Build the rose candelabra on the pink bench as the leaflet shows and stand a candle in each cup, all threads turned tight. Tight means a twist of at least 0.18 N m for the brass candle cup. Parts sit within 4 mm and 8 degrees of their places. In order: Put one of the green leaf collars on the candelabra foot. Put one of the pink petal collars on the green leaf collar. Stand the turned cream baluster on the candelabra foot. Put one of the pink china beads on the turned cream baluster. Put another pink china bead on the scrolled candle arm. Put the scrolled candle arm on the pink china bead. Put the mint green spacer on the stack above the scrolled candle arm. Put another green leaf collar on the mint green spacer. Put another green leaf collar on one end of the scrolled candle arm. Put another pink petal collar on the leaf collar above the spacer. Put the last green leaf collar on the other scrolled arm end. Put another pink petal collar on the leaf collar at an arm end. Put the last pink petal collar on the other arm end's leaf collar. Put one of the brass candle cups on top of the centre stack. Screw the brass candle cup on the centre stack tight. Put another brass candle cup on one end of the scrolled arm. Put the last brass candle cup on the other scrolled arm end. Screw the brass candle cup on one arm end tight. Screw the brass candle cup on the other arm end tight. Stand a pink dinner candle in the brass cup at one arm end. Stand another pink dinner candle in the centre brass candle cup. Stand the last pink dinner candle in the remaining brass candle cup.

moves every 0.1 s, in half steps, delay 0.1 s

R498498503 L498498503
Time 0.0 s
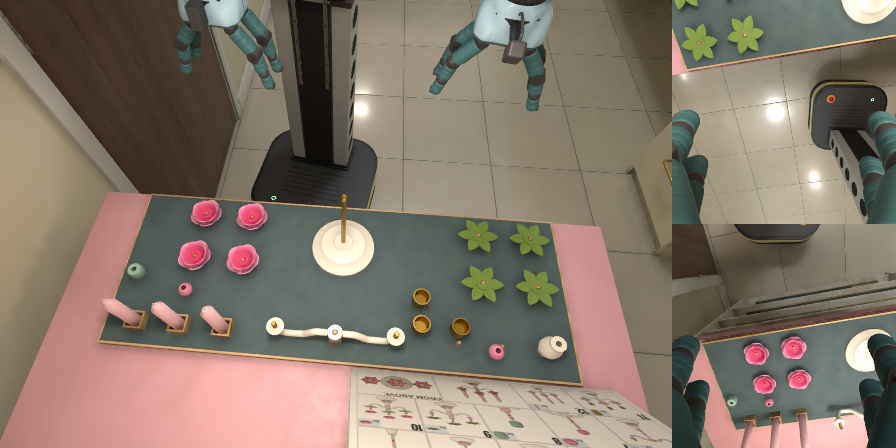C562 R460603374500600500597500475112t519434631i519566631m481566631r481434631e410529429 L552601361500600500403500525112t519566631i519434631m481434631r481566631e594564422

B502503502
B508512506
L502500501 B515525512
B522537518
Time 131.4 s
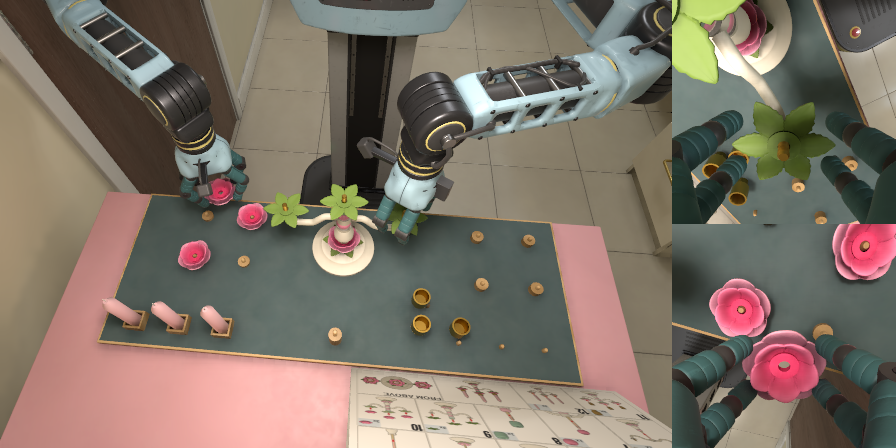C562 R451649352500600500403500475041t519472631i519529631m481528631r481472631e397590404 L527639330500600500556500583056t519536631i519464631m481464631r481536631e599585357

R614422510 L504460501
R615426499500496500500 L516454487500496500500
R616430487501496498500 L536464469500490500500
R616434475501496498500e585478403 L561486442500482500500
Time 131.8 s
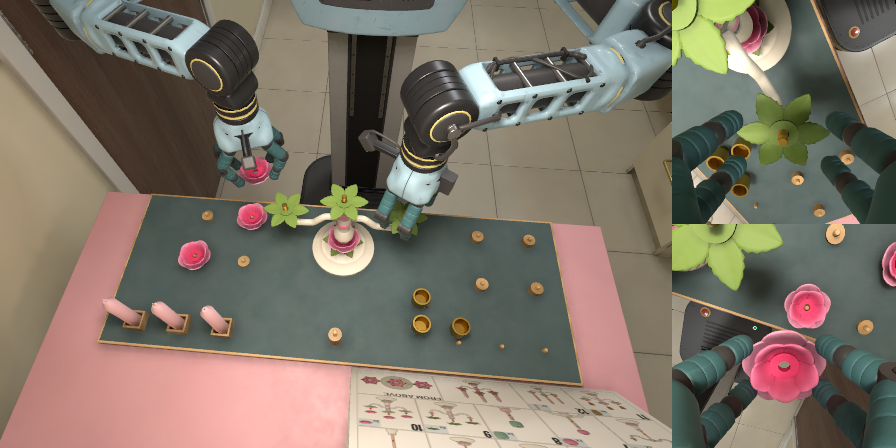C562 R470636353500600500404499473041t519472631i519529631m481528631r481472631e406589389 L528633329500600500555500583056t519536631i519464631m481464631r481536631e600583357

R617440466501496498500 L582506423500476500500
R614444461500496500500 L597520411500470500500
R606450461 L600524406500470500500
R586458469498496499500 L601526405498468499500
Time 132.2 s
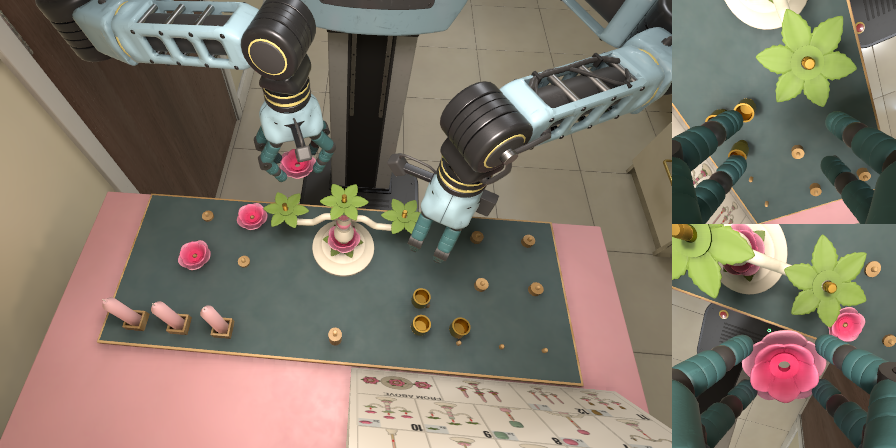C562 R489626346500600501404500471041t519472631i519529631m481528631r481472631e422584374 L541634316500600501543499590056t519536631i519464631m481464631r481536631e605583359

R562470477e557474466 L601526405498470499500
R535482488e533476484 L596526408498470499500
L590522414498472499500
L573518431497476498500
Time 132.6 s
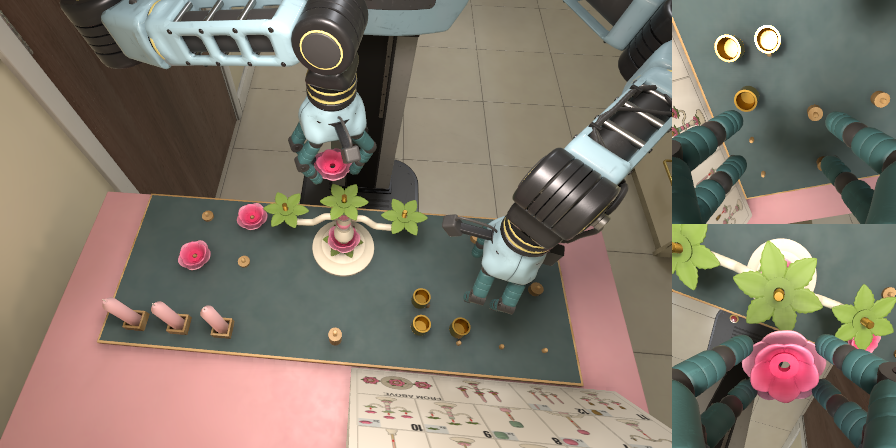C562 R500621343500600500405500470041t519472631i519529631m481528631r481472631e430580370 L560639298499600502525499597056t519536631i519464631m481464631r481536631e605585359

L555512448497482498500
L532508471
hold
L504500498
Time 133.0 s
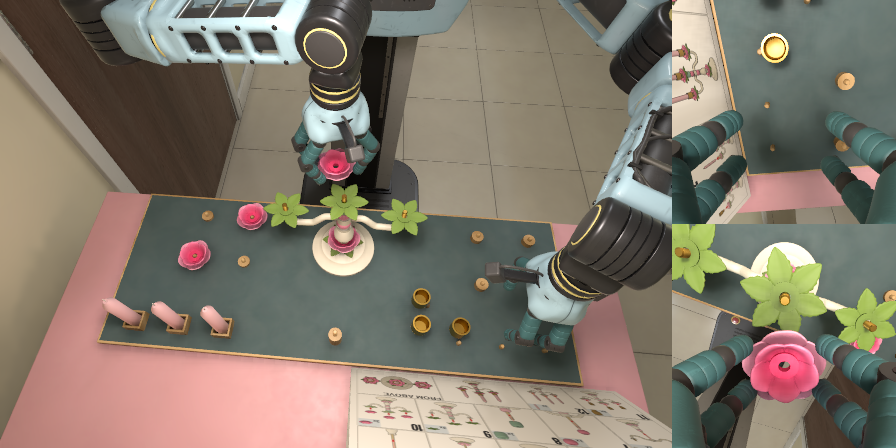C562 R500621342500600500405500470041t519472631i519529631m481528631r481472631e429580370 L567641291500600501517499598056t519536631i519464631m481464631r481536631e603586359

hold
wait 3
L498498503
L496498502
hold
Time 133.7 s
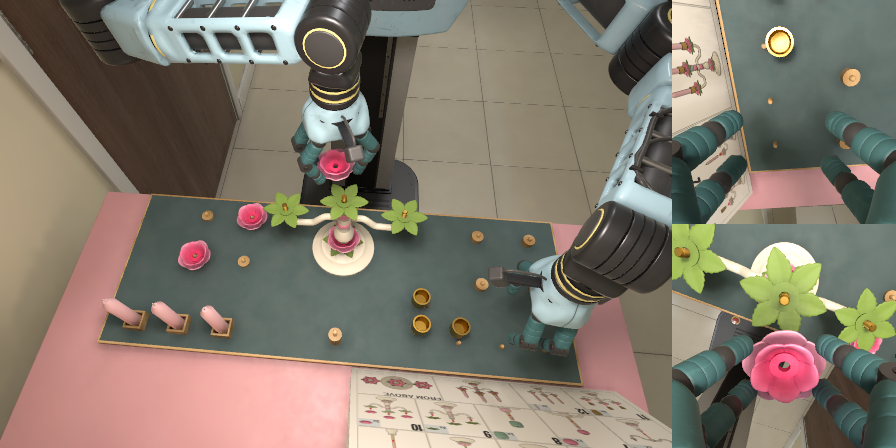C562 R499621342500600500405500470041t519472631i519529631m481528631r481472631e429580370 L567641290500600500517500598056t519536631i519464631m481464631r481536631e603586359

hold
L498498503
hold
hold
R503500488
